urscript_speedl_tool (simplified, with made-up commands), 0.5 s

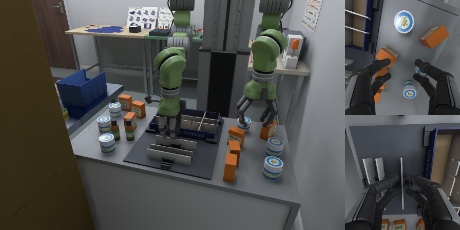R -9 466 685, 0 100 0, 30 0 95, 12, tips 18 -14 147, 18 14 147, -18 14 147, -18 -14 147. L 276 413 678, 0 100 0, 100 0 -3, 52, tips 18 34 146, 18 -34 146, -18 -34 146, -18 34 147. Base. Camera 522, 0 50 87, 100 1 0

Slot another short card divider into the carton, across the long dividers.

right: speedl(in_tool([0.001, 0.000, 0.037, 0.00, 0.00, 0.00]), a=5)
right: rq_move(255)
right: set_thumb([0.000, 0.015, 0.000])
right: set_index([0.000, -0.013, 0.000])
right: set_middle([0.000, -0.013, 0.000])
right: set_ring([0.000, 0.013, 0.000])
left: speedl(in_tool([0.000, 0.000, 0.000, 0.00, 0.00, 0.00]), a=5)
left: rq_move(150)
left: set_thumb([0.000, 0.000, 0.000])
left: set_index([0.000, 0.000, 0.000])
left: set_middle([0.000, 0.000, 0.000])
left: set_ring([0.000, 0.000, 0.000])
set_base([0.000, 0.000, 0.000])
